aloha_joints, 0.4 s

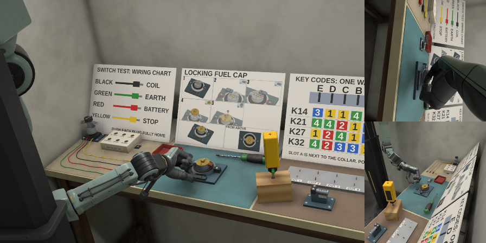R joints 57 -15 113 39 -50 -106, 409 -331 45, 30 -69 -66, 93 36 5, 0, tips 22 44 129, 25 66 131, 8 53 85, -13 49 76. Torso joints 705. Camera -899 -640 949, 86 21 -46, 15 -98 -16
[0.992, -0.262, 1.975, 0.685, -0.875, -1.856, 0.00, 0.022, 0.044, 0.129, 0.025, 0.066, 0.131, 0.008, 0.053, 0.085, -0.013, 0.049, 0.076, 0.705]

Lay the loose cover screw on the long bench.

[1.018, -0.326, 1.907, 0.911, -0.702, -2.237, 0.00, 0.022, 0.046, 0.128, 0.025, 0.064, 0.130, 0.008, 0.053, 0.086, -0.013, 0.049, 0.076, 0.705]
